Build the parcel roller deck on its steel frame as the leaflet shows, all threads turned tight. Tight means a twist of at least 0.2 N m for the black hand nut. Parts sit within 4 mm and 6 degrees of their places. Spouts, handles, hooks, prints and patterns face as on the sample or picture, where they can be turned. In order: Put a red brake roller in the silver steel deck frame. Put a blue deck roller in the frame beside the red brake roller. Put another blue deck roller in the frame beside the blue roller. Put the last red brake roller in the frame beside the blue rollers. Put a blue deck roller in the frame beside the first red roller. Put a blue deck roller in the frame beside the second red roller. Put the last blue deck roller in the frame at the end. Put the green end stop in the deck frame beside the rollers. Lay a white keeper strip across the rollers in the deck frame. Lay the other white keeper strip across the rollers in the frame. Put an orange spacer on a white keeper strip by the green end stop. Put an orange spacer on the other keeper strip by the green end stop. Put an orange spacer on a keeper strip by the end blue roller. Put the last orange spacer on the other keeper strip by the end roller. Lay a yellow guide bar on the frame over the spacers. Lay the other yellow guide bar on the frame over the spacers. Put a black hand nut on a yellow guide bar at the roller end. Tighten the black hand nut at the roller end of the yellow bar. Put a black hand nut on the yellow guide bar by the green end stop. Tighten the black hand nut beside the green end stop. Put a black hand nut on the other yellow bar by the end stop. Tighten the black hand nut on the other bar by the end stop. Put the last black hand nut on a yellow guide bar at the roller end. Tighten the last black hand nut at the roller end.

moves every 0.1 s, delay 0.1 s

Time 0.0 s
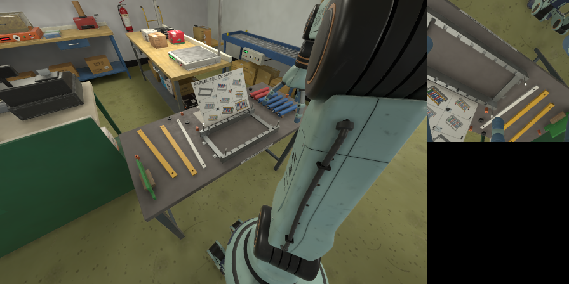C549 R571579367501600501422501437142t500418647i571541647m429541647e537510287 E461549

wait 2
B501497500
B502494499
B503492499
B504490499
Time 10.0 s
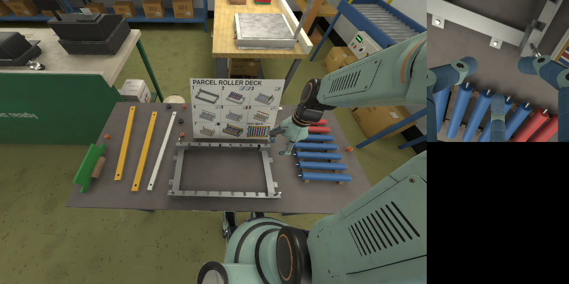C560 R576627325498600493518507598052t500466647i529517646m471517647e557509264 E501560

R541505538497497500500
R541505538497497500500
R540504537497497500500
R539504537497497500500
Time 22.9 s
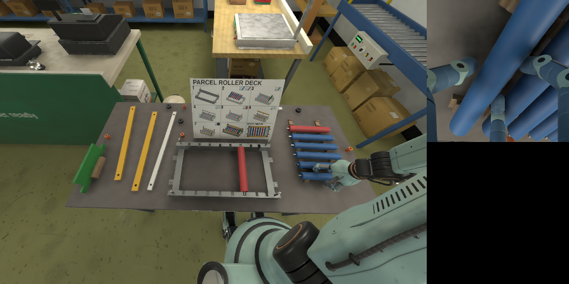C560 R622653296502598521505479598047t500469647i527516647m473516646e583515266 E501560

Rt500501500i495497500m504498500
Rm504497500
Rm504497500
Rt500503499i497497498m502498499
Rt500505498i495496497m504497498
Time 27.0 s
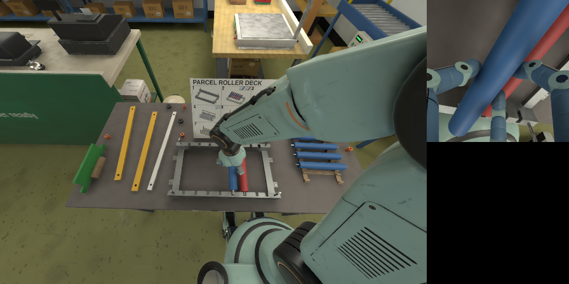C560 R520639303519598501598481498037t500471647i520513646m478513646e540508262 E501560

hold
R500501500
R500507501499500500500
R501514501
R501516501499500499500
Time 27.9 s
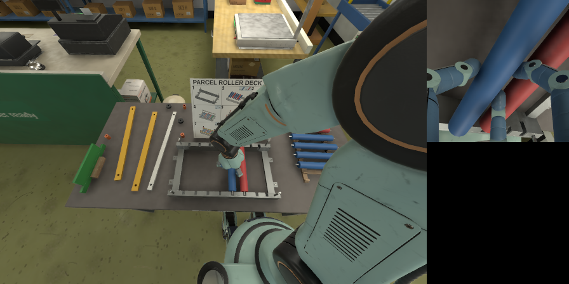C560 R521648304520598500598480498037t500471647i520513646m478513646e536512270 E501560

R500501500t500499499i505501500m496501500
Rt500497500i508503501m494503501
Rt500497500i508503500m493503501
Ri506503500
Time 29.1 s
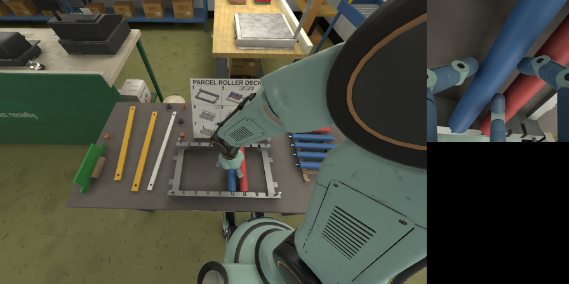C560 R521645304520598500598480498050t500467647i528516647m472516647e538510266 E501560

R522469501499491500500
R532477501499486500500
R539488502500483500500
R542494503500482500500
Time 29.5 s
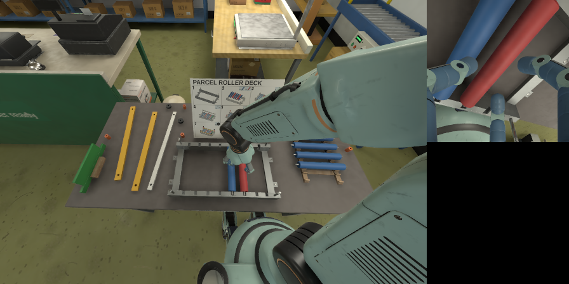C560 R532634304519598503597481514051t500466647i529516647m471516647e547505254 E501560

R542497502500482499500
R543499502500481499500
R543499502500481500500
R543499502500481500500
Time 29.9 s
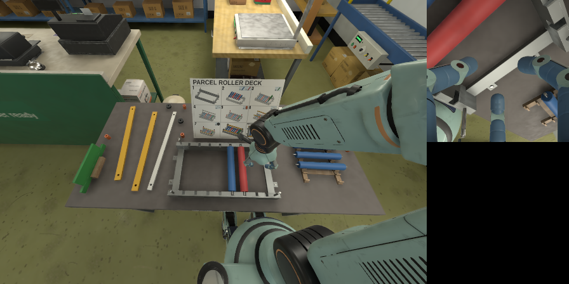C560 R553633305517598508588481544051t500466647i529516647m471516647e551504247 E501560

R542499502501482499500
R542499503501482499500
R543498503500481499500
R544499503500481499500
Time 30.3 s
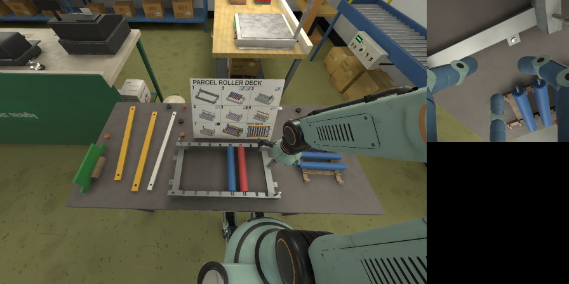C560 R569633306515598513575480564051t500466647i529516647m471516647e552503245 E501560

R544499503501482499500
R543499503500482499500
R543499502500481499500
R544499503500481499500
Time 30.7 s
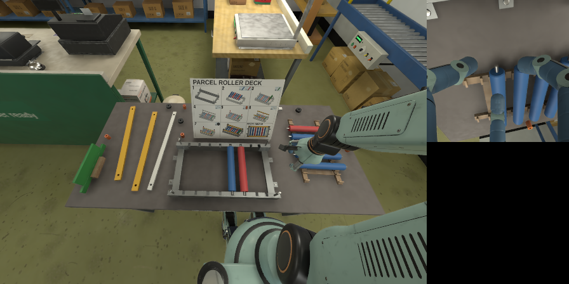C560 R588632307511598517554480582051t500466647i529516647m471516647e554504250 E501560

R544500503500482499500
R544500502500481499500
R543499502501481499500
R541499502501482499500
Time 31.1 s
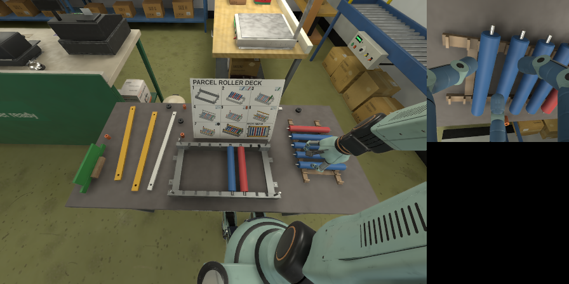C560 R608631308506598519529480594051t500466647i529516647m471516647e563507257 E501560

R539500502500483499500
R530500502500487499500
R520500502500491500500
R510499501
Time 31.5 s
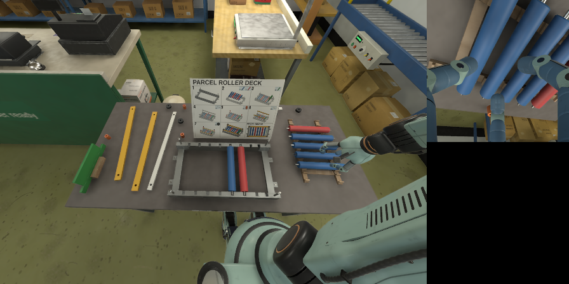C560 R623631309501598521506479598051t500466647i529516647m471516647e571510261 E501560

R503500500500499499500
hold
hold
R499508499
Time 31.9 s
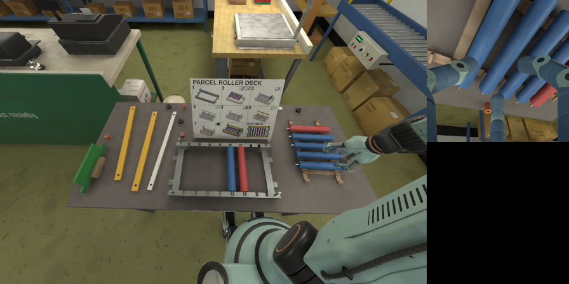C560 R624631309502598521505479598051t500466647i529516647m471516647e572510261 E501560

R498517498
R497528497500501500500
R497536496
R498534498
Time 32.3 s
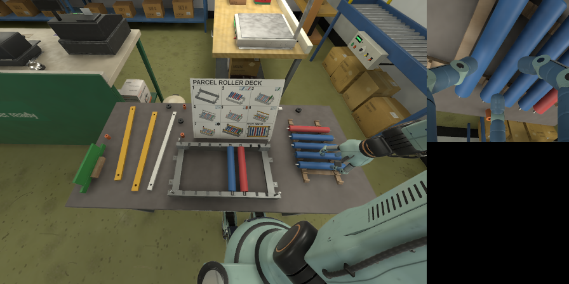C560 R623641308502598521505479598051t500466647i529516647m471516647e578513266 E501560

R499526500
R499519502
R500513502
R500507502
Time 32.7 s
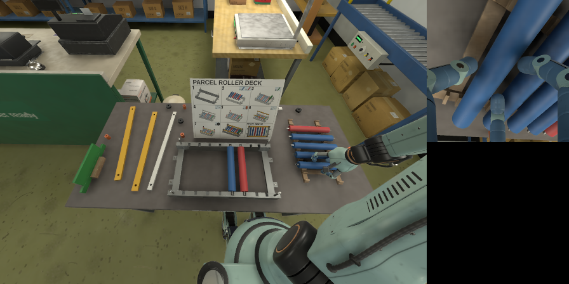C560 R623651308502598521505479598051t500466647i529516647m471516647e583517271 E501560

hold
R500500500
Rt500505500i495498500m505498500
hold
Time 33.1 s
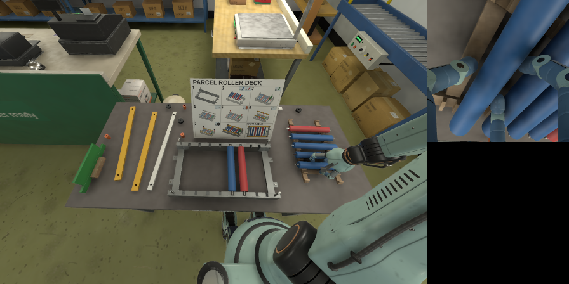C560 R623653309502598521505479598047t500469647i527516647m473516647e583518271 E501560

Rt500505500
Rt500505500i496497500m504497500
Rt500500499i496497500m504497500
Rt500502499i498498499m502498499
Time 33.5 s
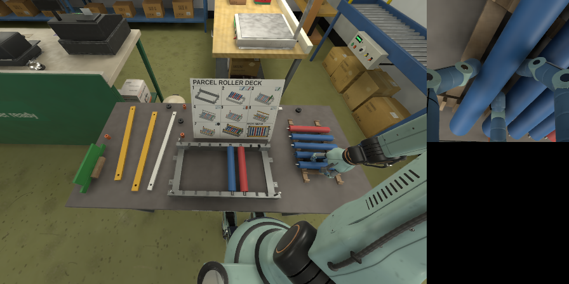C560 R623653309502598521505479598042t500471647i524515647m476515647e583518271 E501560

Rt500505498i496497498m505497498
Rm504497498
hold
Ri497497499
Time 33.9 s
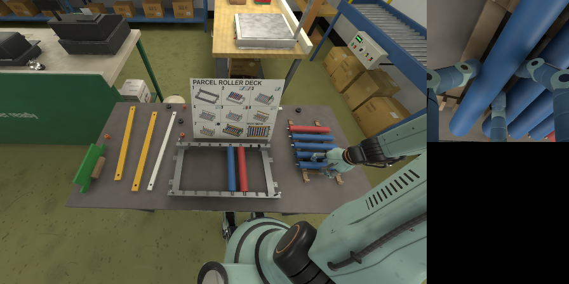C560 R623653309502598521505479598039t500471647i523514646m478514646e583518271 E501560

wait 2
R500490500
R498480500500501500500
R489472499500504500500
R478469499500508500500
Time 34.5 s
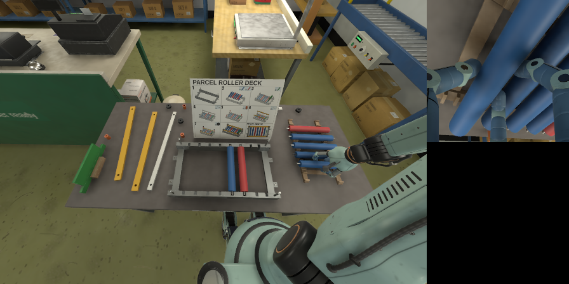C560 R621645309503598521508479597039t500471647i522514646m478514646e577514267 E501560

R466474498499513500500
R458482498499516501500
R455488498500517501500
R455491498500518501500
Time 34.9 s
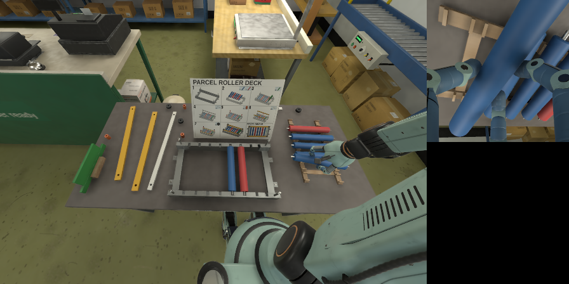C560 R606637308506598520526479594039t500471647i522514646m478514646e562507258 E501560

R454492498500518501500
R454493498500518501500
R455494498500518501500
R454494498500518501500
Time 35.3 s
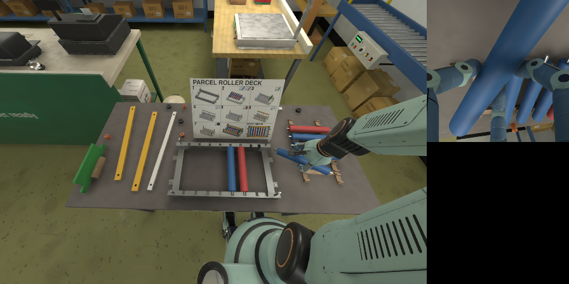C560 R586634307511598518551479584039t500471647i522514646m478514646e553504248 E501560

R454493498499518501500
R454493498499519501500
R454494498500519501500
R454494498500518501500
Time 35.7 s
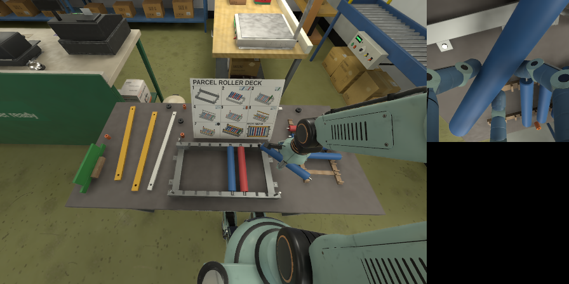C560 R566631306516598514572479567039t500471647i522514646m478514646e551503242 E501560

R454494498500518501500
R454494498500518501500
R454495498499518501500
R454495498499518501500
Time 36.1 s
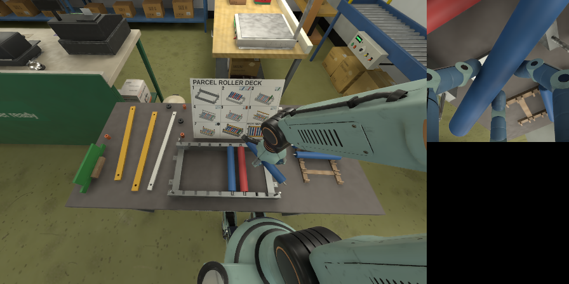C560 R546628305519598510587479545039t500471647i522514646m478514646e552503243 E501560

R454495499500518501500
R453497498500519501500
R453502498500519501500
R454507499500518502500
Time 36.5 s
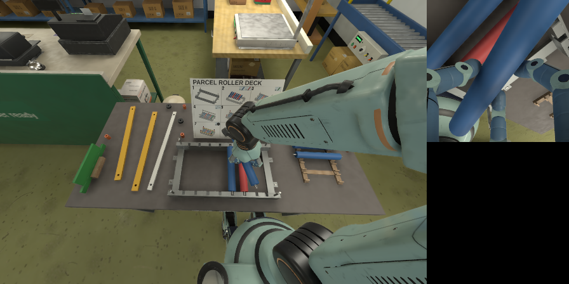C560 R526626304520598506596479520039t500471647i522514646m478514646e547505251 E501560

R458518499499516502500
R466526499499513501500
R479526500500508501500
R491522500500504501500
